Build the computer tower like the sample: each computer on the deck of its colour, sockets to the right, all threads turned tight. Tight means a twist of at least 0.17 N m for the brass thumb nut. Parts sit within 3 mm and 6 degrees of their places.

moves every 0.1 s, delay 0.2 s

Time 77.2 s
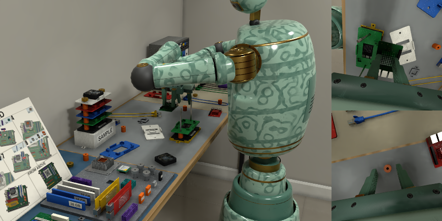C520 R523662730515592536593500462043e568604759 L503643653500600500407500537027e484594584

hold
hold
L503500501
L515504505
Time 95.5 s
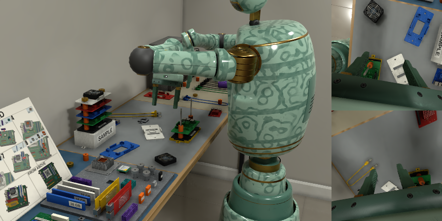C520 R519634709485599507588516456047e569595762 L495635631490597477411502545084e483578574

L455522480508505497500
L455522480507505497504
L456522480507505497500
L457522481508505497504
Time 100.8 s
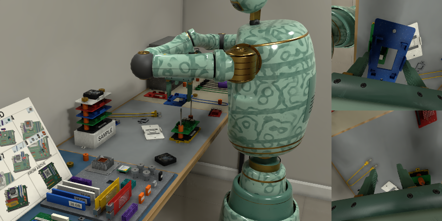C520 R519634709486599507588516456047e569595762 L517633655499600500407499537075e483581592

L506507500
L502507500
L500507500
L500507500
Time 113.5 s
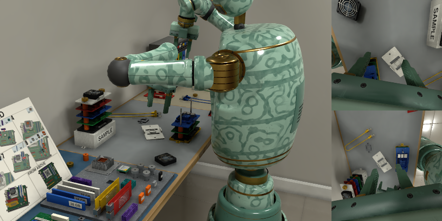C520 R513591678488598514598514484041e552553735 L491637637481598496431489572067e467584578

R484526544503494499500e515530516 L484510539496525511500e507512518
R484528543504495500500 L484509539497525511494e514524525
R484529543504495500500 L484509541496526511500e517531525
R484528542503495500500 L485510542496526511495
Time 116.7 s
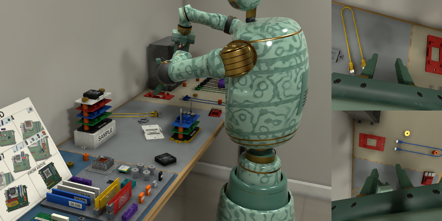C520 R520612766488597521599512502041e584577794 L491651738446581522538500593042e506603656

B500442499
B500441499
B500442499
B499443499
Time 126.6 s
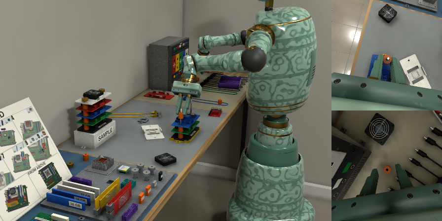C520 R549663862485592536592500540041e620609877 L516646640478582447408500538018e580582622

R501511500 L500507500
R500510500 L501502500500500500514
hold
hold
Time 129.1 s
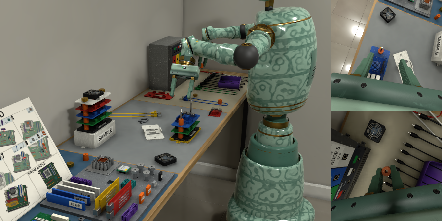C520 R555643852491592538598501520019e613594879 L514627655484585449403496524061e566579627

R529472461500525498500 L493498553507484503505
R529473461500525498500 L492503554507484503500e460490533
R527475465500523499500 L493508554507483503500
R522479471500519499500 L493511553507483503500
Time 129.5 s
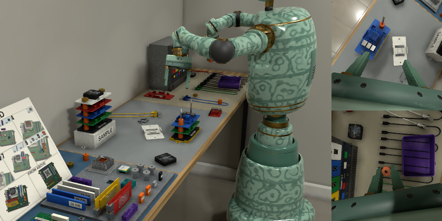C520 R567631835505592539599501484019e602572874 L511626678492589455400490499079e546576640

R515486480500513499500 L493514553507483503504
R507494490 L492515553508484503500
L492515554508484503500
L492515554507484503500
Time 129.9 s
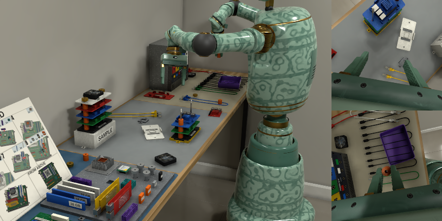C520 R574624825514592537593501462019e598562869 L508631701499593462404488473083e533575656

L492515553507484503504
L492515552508484504500
L491514553508484504500
L491514553508484504500
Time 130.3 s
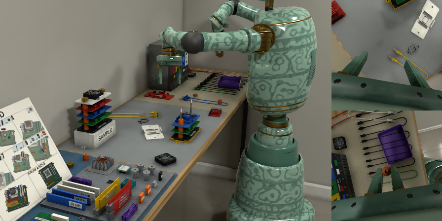C520 R575624824515592537592500462019e598562868 L504637724503596471414488450087e525578673

L491514553508484504504
L491515553508484504500
L490515554508484504500
L490515554508484504500
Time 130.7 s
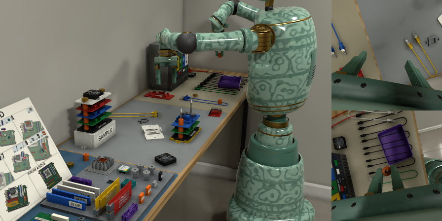C520 R575624824515592537592500462019e598562868 L501643747504598482429490430091e522582691

L489514554508484504504
L489514553508484504500
L490512548507485504500
L492510538506488503500
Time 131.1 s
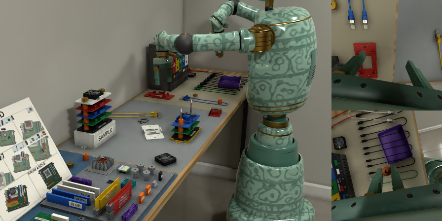C520 R575624824515592537592500462019e598562868 L497649770503600493448496415095e523586710

L494506525504492503500
L496503511
hold
hold
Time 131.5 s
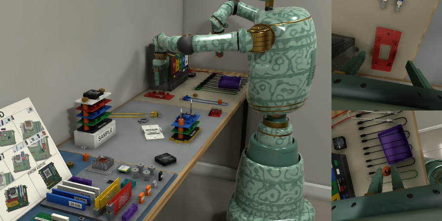C520 R575624824515592537592500462019e598562868 L494653784501600499462500408095e525589720

L500500499501500500500
L498508500
L495521501
L494528501
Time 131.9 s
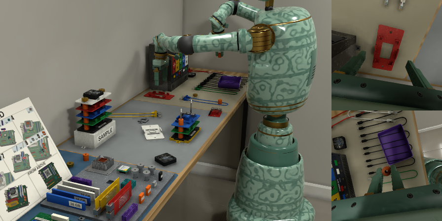C520 R575624824515592537592500462019e598562869 L494654784500600500462500407095e525590720

L495529501501500501500
L497524501
L499517500
L500512500
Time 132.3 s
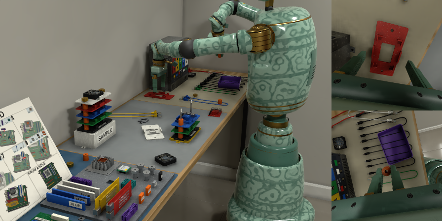C520 R575624824515592537592500462019e598562868 L491665784500600501462501407095e528597724

L501510500
L501508500
hold
hold
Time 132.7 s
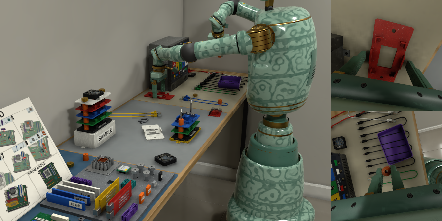C520 R575624824515592537592500462019e598562868 L491671784500600501462501407095e529599725

hold
hold
L500499500500500500475
hold
hold
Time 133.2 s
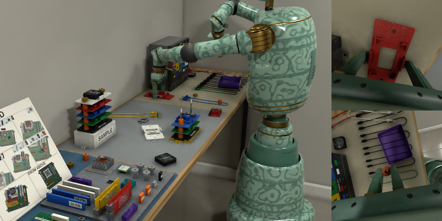C520 R575624824515592537592500462019e598562868 L491672785500600501462501407095e529599725

hold
L500497499
L500483499
L501468500
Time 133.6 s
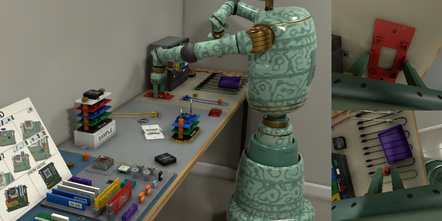C520 R575624824515592537592500462019e598562868 L491672785500600501462501407075e529599725

L503460499500501500500
L505458497500504500500
L512458494499513500500
L521458490499521499500
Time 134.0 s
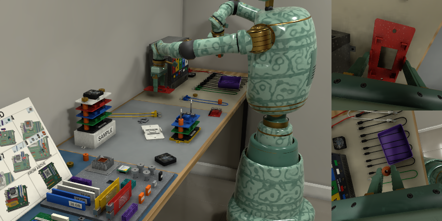C520 R575624824515592536592500462019e598562869 L492658784499600501461501408075e526592720

L527460488499527499500
L529463487499529499500
L530464487499530499500
L528465487499529499500
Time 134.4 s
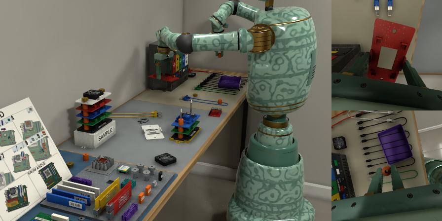C520 R575624824515592536592500462019e598562869 L501641781499600501434500425075e522583710

L524470489499525500500
L519478491499519500500
L511488495499511499500
hold
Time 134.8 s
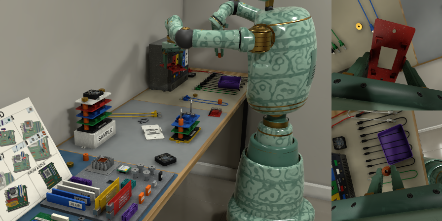C520 R575624824515592536592500462019e598562869 L511627776499600501410499455075e522577704

L501499500
hold
hold
B500503500
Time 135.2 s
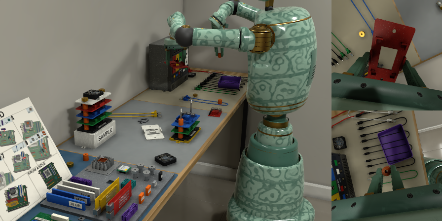C520 R575624824515592537592500462019e598562868 L513625775500600500408500461075e522576703

B499507500
B499512500
B498518500
R500499499 B498523500
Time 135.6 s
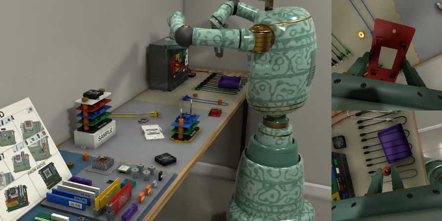C520 R574624822515592536592500462019e597562866 L512625772500600500408500461075e521576701

B497527501
B497532501
B496536500
B496541500
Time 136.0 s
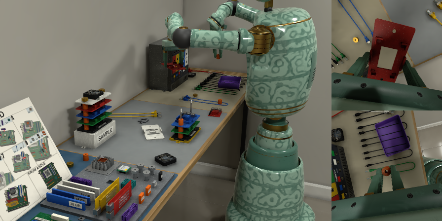C520 R570624811515592536592500462019e593562855 L509625761500600500408500461075e518576690

B495545501
B495549501
B495552500
B494554500
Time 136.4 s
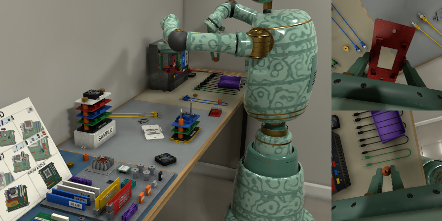C520 R565624793515592536593500462019e588562837 L503625743500600500408500461075e512576671

B494556501
B494560501
B494561501
B493563501
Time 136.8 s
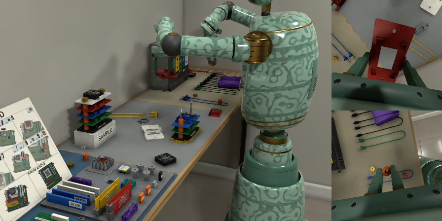C520 R558624769515592537593500462019e581562813 L497625719500600500408500461075e505576648

B493563501
B494562500
B494562500
B494563501
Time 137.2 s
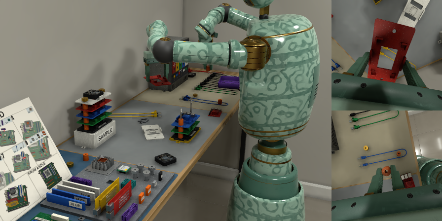C520 R550624743515592537593500462019e573562787 L489625693500600500408500460075e498576622

B493561501
B493561501
B494559501
B495556501
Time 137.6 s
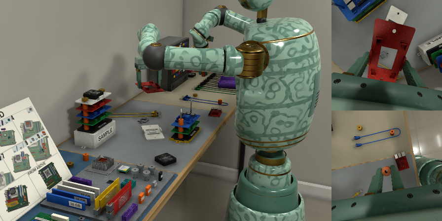C520 R542624717514592537593500463019e565562761 L481625667500600500408500460075e490576596

B495554500
B495550500
B495546501
B495544501
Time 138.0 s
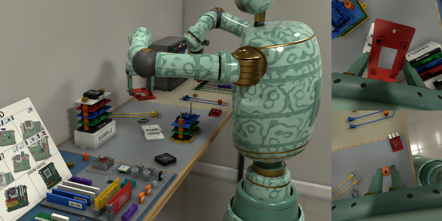C520 R535624694515592537593500463019e558562739 L474626644500600500408500460075e484576573

B495540500
B496536500
B497531501
B498526501
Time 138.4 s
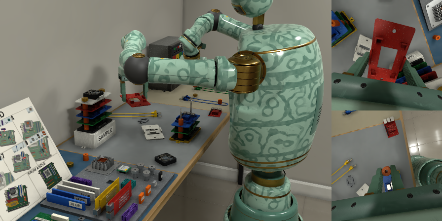C520 R531624677514592537593500463019e553562722 L470625627500600500408500460075e479576556

B498521500
B498516500
B499511500
B499506500
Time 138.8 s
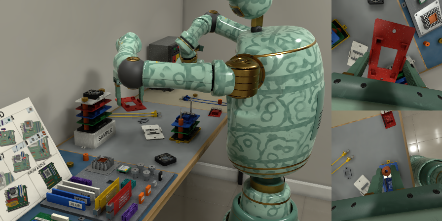C520 R528624668514592537593500463019e550562713 L467626618500600500408500460075e477576547

hold
hold
hold
hold
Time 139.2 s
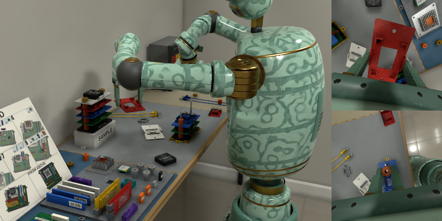C520 R528624667514592537593500463019e550562711 L467625617500600500408500460075e476576545

hold
R498506496
R496513492
R496515491499501500500
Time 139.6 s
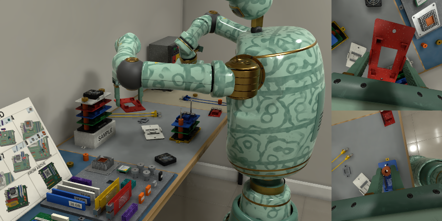C520 R527625666514592537593500463019e549563711 L467625617500600500408500460075e476576545

R496512492
R498506495
R500502498
hold
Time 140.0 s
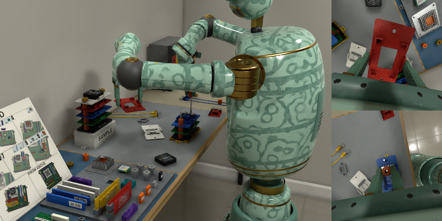C520 R525630663515592536593500462019e546566709 L467625617500600500408500460075e476576545

hold
R501500502
R503502511
R505506519500499500500
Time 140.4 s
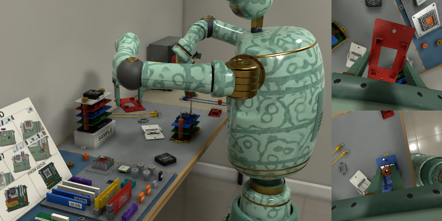C520 R526630664515592536593500462019e546567709 L467625617500600500408500460075e476576545

R504508517
R503508510
R501507504
R501507500
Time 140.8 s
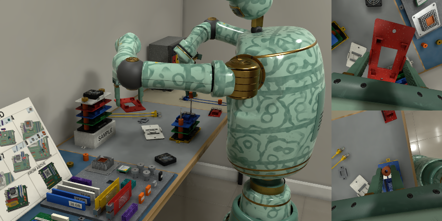C520 R527633670514592536593500463019e551570714 L467625617500600500408500460075e476576545

R500507500
R500507500
hold
hold
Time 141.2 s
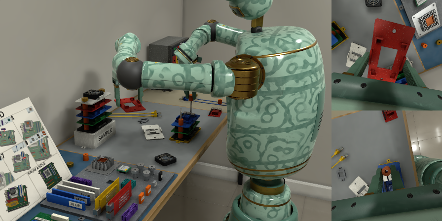C520 R527637670514592536593500463019e551573714 L467625617500600500408500460075e476576545

hold
R501513499500499501500
R501526499
R500530500499500501500
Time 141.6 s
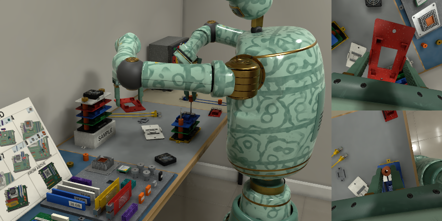C520 R527639670514592536593500463019e551574714 L467625617500600500408500460075e476576545

R500526500499500501500
R501520499
R501514499500500500513
R500507500e501510500
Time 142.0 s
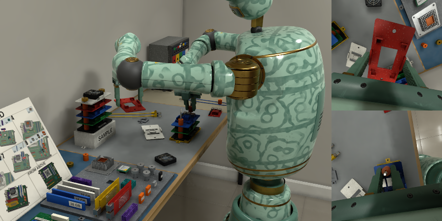C520 R527651670513593536593501464019e551584714 L467625617500600500408500460075e476576545

hold
hold
hold
hold
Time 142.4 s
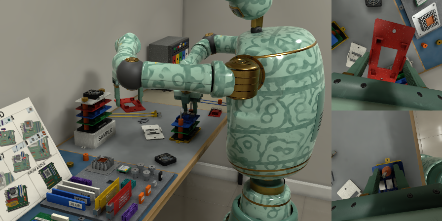C520 R527652670513592536593501464032e551586714 L467625617500600500408500460075e476576545

R500484500 L512501510500506500500
R501467500 L523503521500513500500
R502457501 L532504528500518500500
R504458504499499500503 L535505531500519500500
R511474516496498501500 L537505533500520500500
